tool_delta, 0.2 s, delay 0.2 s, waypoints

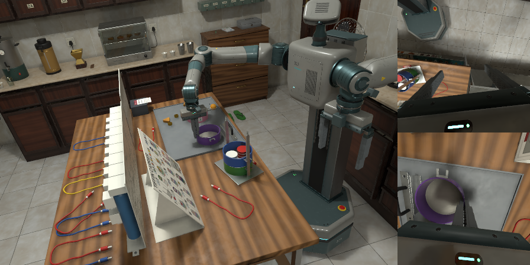R -108 860 1332, 0 100 0, -97 0 -25, 3. L 389 610 755, 0 100 0, 50 0 -87, 128. Base. Camera 915, -6 53 84, 99 11 0

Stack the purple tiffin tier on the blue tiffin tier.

R502497454500499498497 L500500500500500500500 B500500500
